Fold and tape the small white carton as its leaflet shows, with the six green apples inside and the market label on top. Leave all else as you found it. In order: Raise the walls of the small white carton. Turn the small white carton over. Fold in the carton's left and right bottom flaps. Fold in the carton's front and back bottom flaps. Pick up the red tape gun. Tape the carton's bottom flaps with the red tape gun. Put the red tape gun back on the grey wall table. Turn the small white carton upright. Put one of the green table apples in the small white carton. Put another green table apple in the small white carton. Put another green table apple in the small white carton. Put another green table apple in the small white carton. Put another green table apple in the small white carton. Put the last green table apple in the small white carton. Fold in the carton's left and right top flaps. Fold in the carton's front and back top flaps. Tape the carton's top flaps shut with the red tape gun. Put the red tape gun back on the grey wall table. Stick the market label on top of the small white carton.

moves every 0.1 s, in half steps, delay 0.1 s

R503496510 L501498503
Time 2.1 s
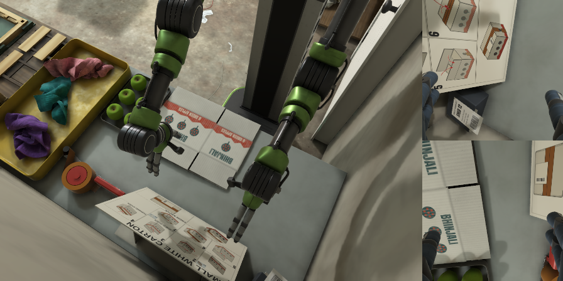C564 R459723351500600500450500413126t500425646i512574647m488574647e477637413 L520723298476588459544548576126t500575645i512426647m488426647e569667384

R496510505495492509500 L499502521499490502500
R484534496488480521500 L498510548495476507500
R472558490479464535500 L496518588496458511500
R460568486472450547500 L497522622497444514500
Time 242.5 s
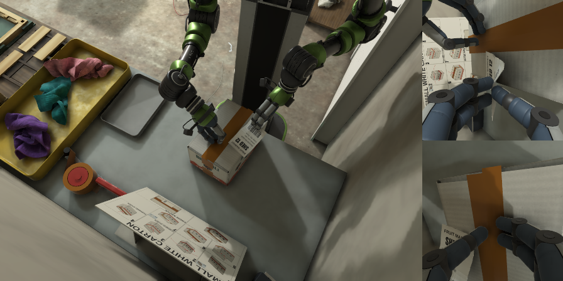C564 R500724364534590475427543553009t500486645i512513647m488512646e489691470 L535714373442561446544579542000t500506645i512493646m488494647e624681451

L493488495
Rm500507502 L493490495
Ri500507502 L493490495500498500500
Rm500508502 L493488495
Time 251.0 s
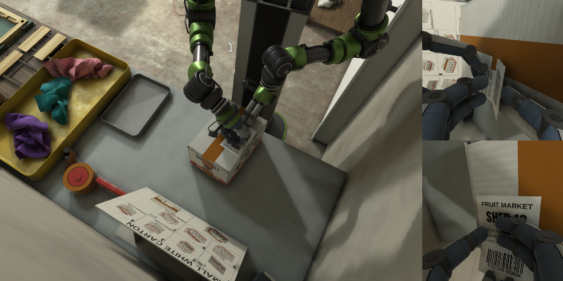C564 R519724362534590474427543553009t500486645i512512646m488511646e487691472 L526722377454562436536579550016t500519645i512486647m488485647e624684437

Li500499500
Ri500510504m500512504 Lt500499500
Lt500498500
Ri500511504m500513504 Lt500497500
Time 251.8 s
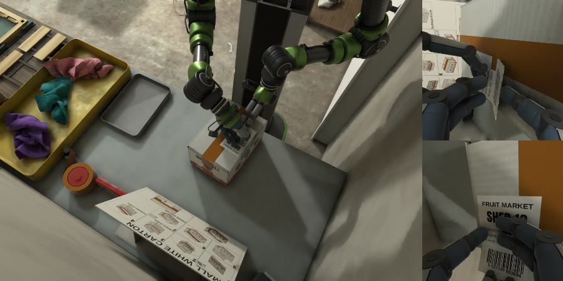C564 R519724362534590474427543553009t500486645i512512647m488512646e487691471 L526722377454562436536579550014t500517645i512485647m488485647e624684437

Rm500514504 L505500508t500499500
Ri500512503 L507498511t500498500
L508498513
R499500502500500500500 L500498500
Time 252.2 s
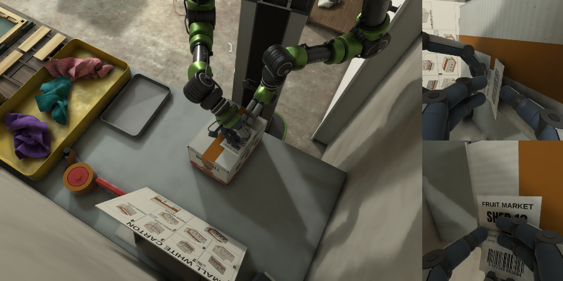C564 R519724362534590474427543553009t500486645i512512646m488512646e487691471 L527722377454562436536579550015t500517646i512485647m488485647e625684437

hold
R499500502 Lt500498499
Rm500512503 Lt500499499
Ri500507502m500510502
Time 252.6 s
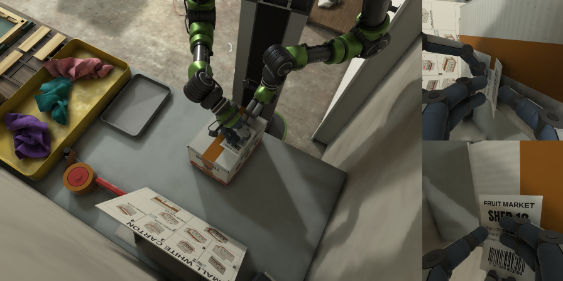C564 R519724362534590474427543553013t500486645i512516647m488516648e487691471 L527722377454562436536579550013t500515646i512485647m488485647e625684437

Ri500506502 Lt500500499
R499508502i500505502m500509502
R499512502i500504502m500507502 Lt500501501
R499516502i500503502 Lt500501501
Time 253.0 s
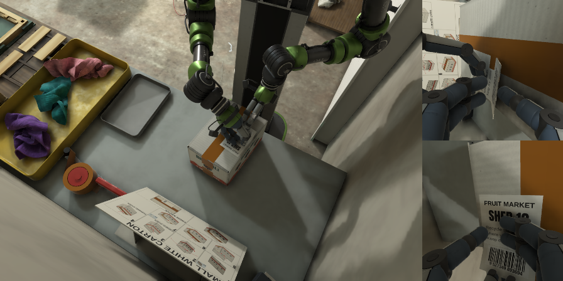C564 R519723362534590474427543553014t500486645i512517648m488517648e487691471 L527722377454562436536579550013t500515645i512485647m488485647e625684437

Ri500503502m500506502
Ri500503502m500506502
hold
Ri500504501m500507502
Rm500507502
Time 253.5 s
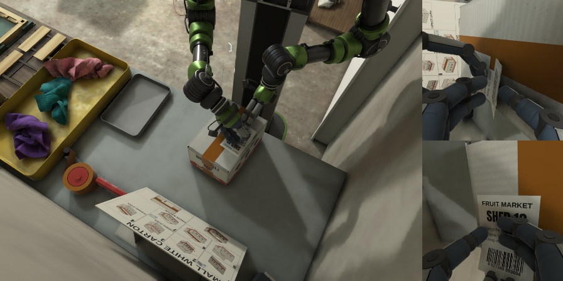C564 R519724362534590474427543553011t500486645i512514647m488514647e487691472 L527722378454562436536579550013t500516646i512485647m488485647e625684437

L500498500503500499500
Ri500504502m500506503 L502498501509500493500
L501498503517500487500
L503500503521500484500
L503500503520500486500
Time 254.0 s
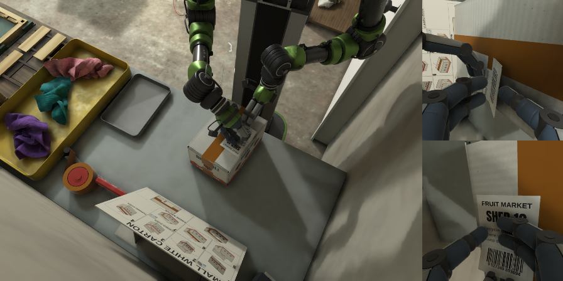C564 R519724362534590474427543553011t500486645i512513647m488514647e487691472 L527722378457568441540573555013t500516646i512485647m488485647e622685437

Ri500504502 L506500506515500488500
Rm500506503 L507500509509500493500
L509500510506500496500
L509500510
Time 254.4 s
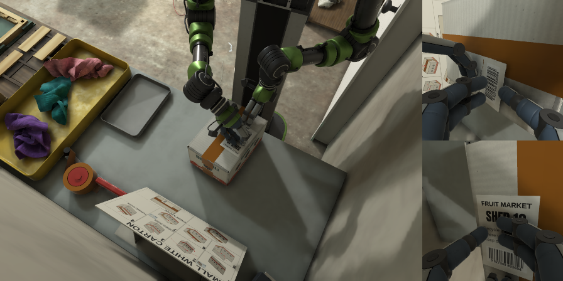C564 R519724362534590474427543553010t500486645i512513647m488514647e487691472 L528722379461575446544566560013t500516646i512485647m488485647e617687436

L507498509503500499500
Ri500504501
hold
hold
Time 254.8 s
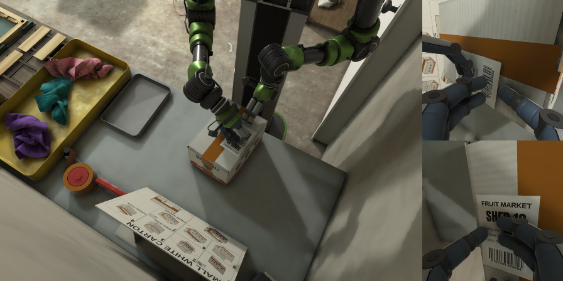C564 R519724362534590474427543553010t500486645i512513647m488513647e487691471 L529722381462576448545565561013t500516646i512485647m488485647e618687436

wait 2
L503500499
Ri500503501
Rm500506502
L501502498
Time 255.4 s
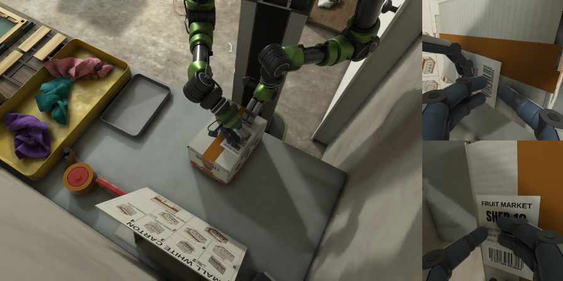C564 R519724362534590474427543553010t500486645i512513647m488513647e487691471 L529722381462576448545565562013t500516646i512485647m488485647e618687436

hold
Ri500503502m500506503
hold
R502506501 L505496504499500502500
R502494501 L513486517492500505500
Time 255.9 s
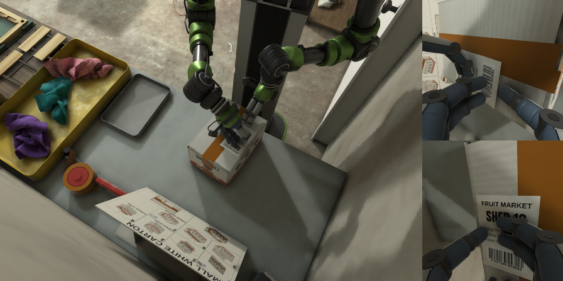C564 R519724362534590474427543553010t500486645i512513647m488513647e487691471 L529722381462576448545565562013t500516646i512485647m488485647e618687436

R505486508 L525476524486500510500
R515484522 L543472517483500511500
R526488539i500499499m500503500 L558470504485500512500
R533494550i500498498m500497498 L571472485485500512500
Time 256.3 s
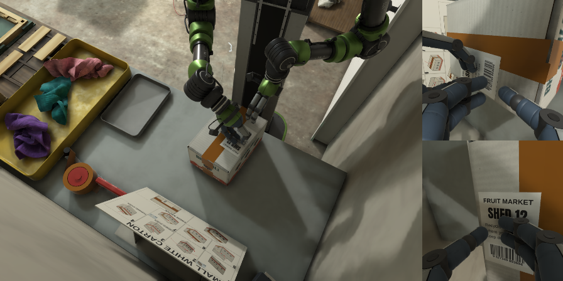C564 R520722363534590475427543553014t500486645i512516648m488518649e487691473 L533719383459571443542570557013t500516646i512485647m488485647e627683437

R532498548i500498499m500495498 L577476475488500510500
R523508536 L574480471488500509500
R513518522i500499500 L557486476492500505500t500506500i500494500m500494500
R505524510 L533492486t500515500i500485500m500486500
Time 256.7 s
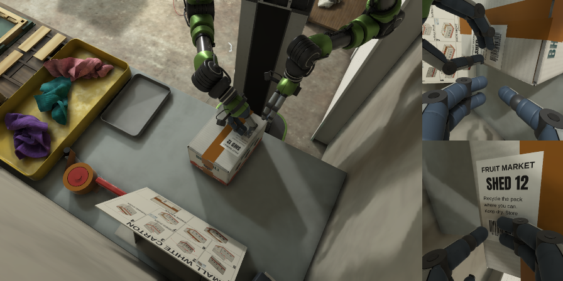C564 R525722371534590474427543553011t500486645i512514647m488515647e485690480 L544715380455565439538576552013t500516646i512485647m488485647e635674453

R501522503 Lt500522500i500478500m500478500
R500516500 L503500497498498499500
hold
Ri500503501m500504501
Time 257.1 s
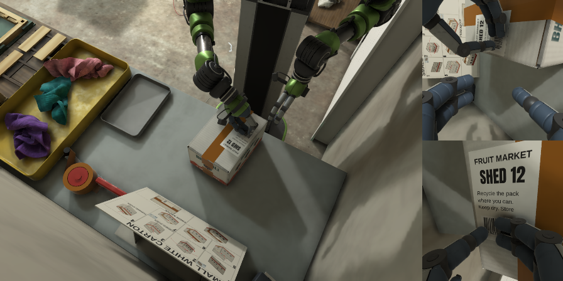C564 R526725373534590474427543553007t500486645i512510646m488510645e485689482 L550713378453562437536579550052t500535646i512466647m488466647e634672461

R501504498i500504502m500505502
R501492496i500505502
R497484490i500506502m500506502
R485484478i500505502m500505502
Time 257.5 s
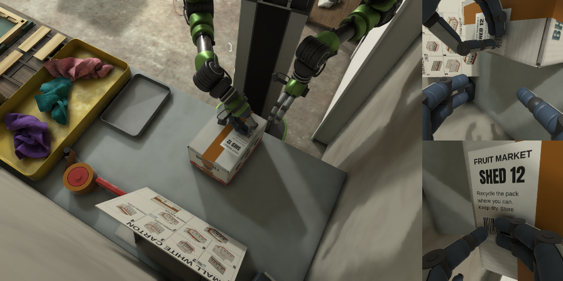C564 R526724373534590474427543553008t500486645i512511646m488511646e485690481 L550713377454562436536579550059t500539646i512462647m488462647e634672461

R474492467i500501500m500501500
R471502462i500498500m500499500
R477510468i500498499m500498499
R486516480
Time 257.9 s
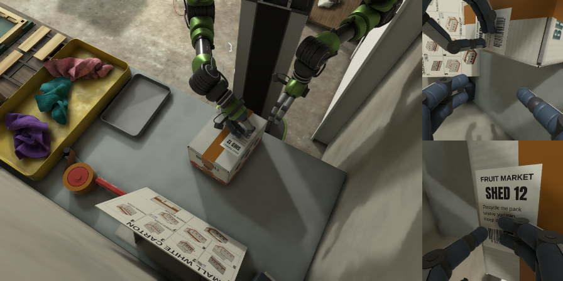C564 R523723368534590474427543553012t500486645i512515647m488515647e486690477 L550713377454562436536579550059t500539646i512462647m488462647e634672460

R494520494
hold
hold
Ri500504502m500504502
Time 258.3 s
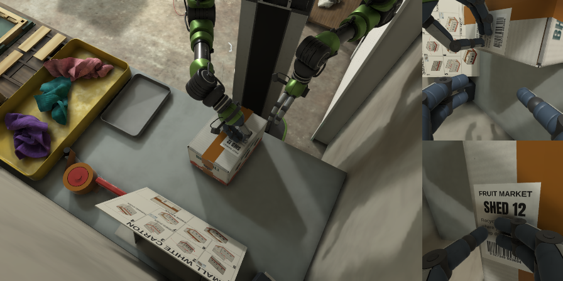C564 R521725365534590474427543553007t500486645i512510645m488510645e487691474 L550713377454562436536579550059t500539646i512462647m488462647e634672460

R501504498m500505503
R501490498i500506503m500506503
R495482492m500506503
R485484478i500505503m500506503
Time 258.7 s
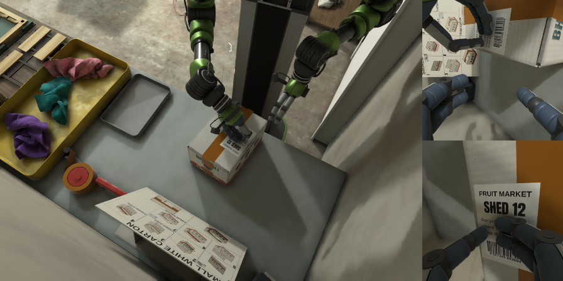C564 R521724365534590475427543553009t500486645i512512647m488512646e487691474 L550713377454562436536579550059t500539646i512462647m488462647e634672460

R474492465i500501500m500501500
R471502462i500498499m500498499
R475510468
R485518482
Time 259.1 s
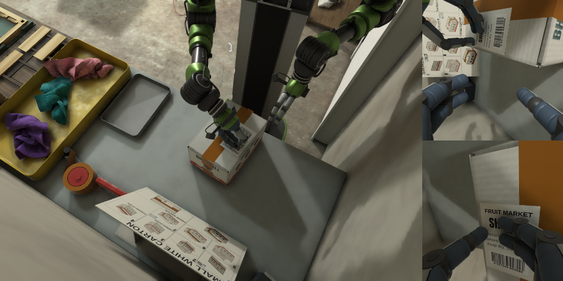C564 R517723359535590474427543553011t500486645i512514647m488514647e487691469 L550713377454562436536579550059t500539646i512462647m488462647e634672460

R494518494
R498514499
hold
Ri500504502m500504502
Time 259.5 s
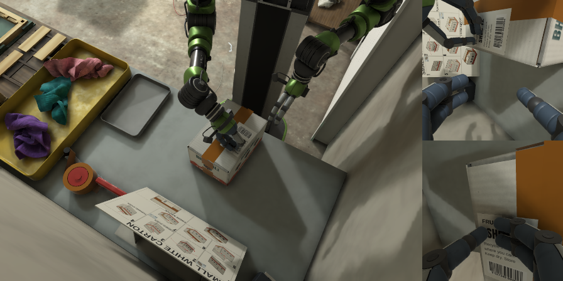C564 R515725358534590474427543553007t500486645i512510645m488510645e487691467 L550713377454562436536579550059t500539646i512462647m488462647e634672460

Ri500505502m500505502
Ri500506502m500506502
hold
Ri500507503m500507503
Ri500507503m500507503
Ri500508503m500508503
Ri500508503m500508503
Ri500509503m500509504
Rm500509504 L498500499
Ri500509504m500510504 L496500499
Ri500510504
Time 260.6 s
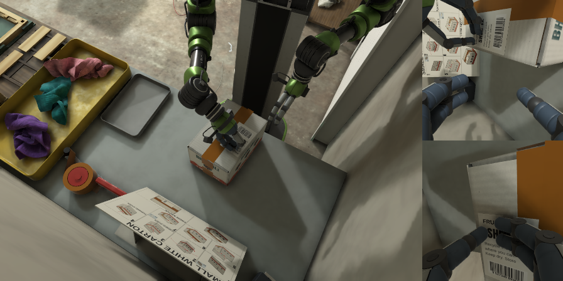C564 R515725357534590474427543553008t500486645i512511646m488511646e487692466 L550713378454562436536579550059t500539646i512462647m488462647e634672460

Rm500510504
Rm500510504
Ri500510503m500511504
L499500497
R499492502i500511503 L493512483498498499500
R499468502t500498500i500514503m500514504 L488528462496494501500
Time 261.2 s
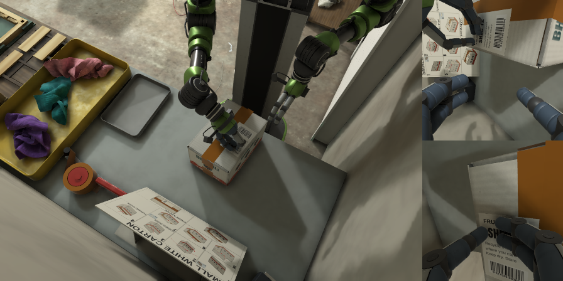C564 R515724357534590474427543553009t500486645i512512646m488511646e487692466 L550713377454562436536579550059t500539646i512462647m488462647e634672460

R484452503498504499500t500489500i500522502m500523502 L481546434492488499500
R464448504494510498500t500481500i500520499m500522498 L479554412492482499500
R436458507492518499500t500478500i500515498 L485538412493482502500
R413468507490524498500t500485500i500507498m500507498 L495512426495482502500
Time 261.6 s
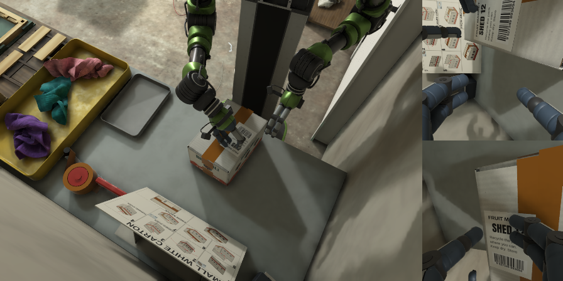C564 R513718357534590472428544554039t500476646i512532649m488532649e488692467 L547720367458559431533581549059t500539646i512462647m488462647e626678457

R399472508489528500500i500502499m500501499 L506484443498482506500
R395476509489530502500 L511468453502480507500
R393476508490532505500 L512470466
R394478506492530505500 L506482483501492503500
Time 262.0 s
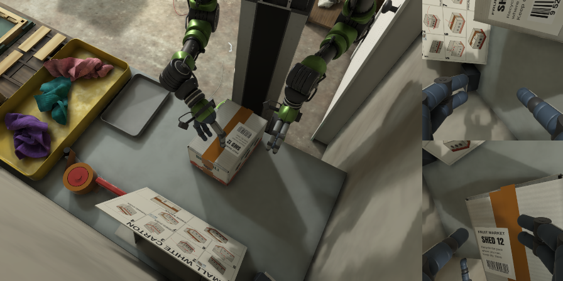C564 R498713358530588463436547561060t500461646i512538647m488538647e490691472 L547721356464557426526582551059t500539646i512462647m488462647e616682455

R394476506494530506500
R394478506494530506500
R394476506494530506500
R394478506494530506500
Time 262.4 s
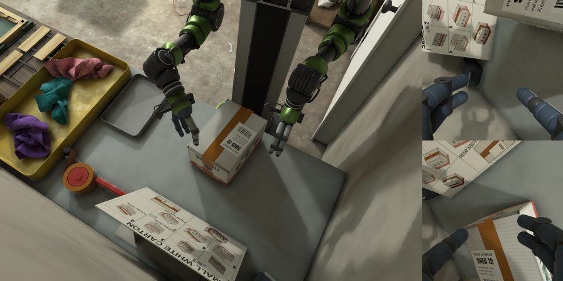C564 R477708359519586453449549570060t500461646i512538647m488538647e493691473 L548718352467557425522582553059t500539646i512462647m488462647e613683454

R400478507492528505500
R413482507492526505500
R440488506494518504500
R469494504
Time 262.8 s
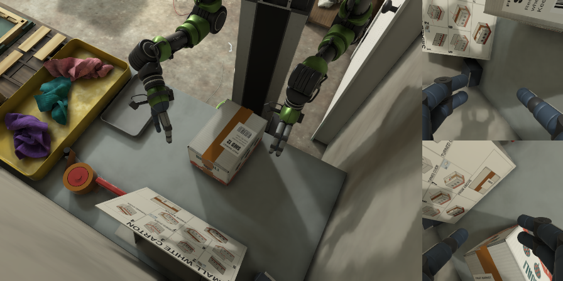C564 R458705360508584447460552576060t500461646i512538647m488538647e494691471 L548718352467557425522582553059t500539646i512462647m488462647e614683454

hold
R499498502
hold
hold
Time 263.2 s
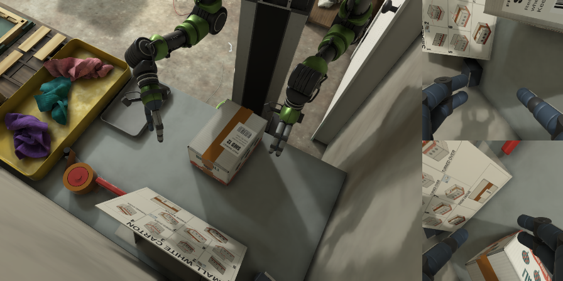C564 R454704361504584446463552577060t500461646i512538647m488538647e494691471 L548718352467557425522582553059t500539646i512462647m488462647e614683454

hold
L501500503
R502500501
hold
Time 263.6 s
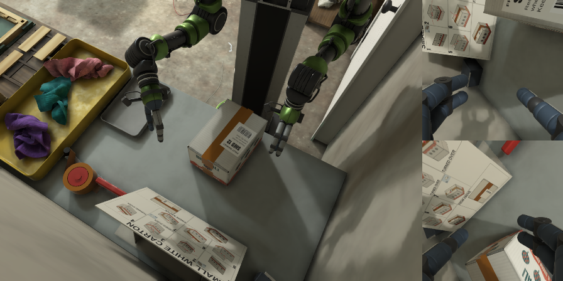C564 R454704361504584446462552577060t500461646i512538647m488538647e494691471 L548718352467557425522582553059t500539646i512462647m488462647e614683454

L501498503
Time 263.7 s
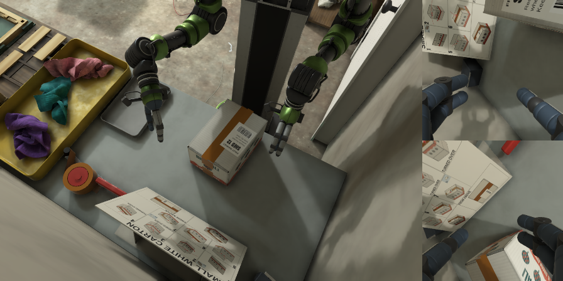C564 R454704361504584446462552577060t500461646i512538647m488538647e494691471 L548718352467557425522582553059t500539646i512462647m488462647e614683454

hold
hold
hold
hold
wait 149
done
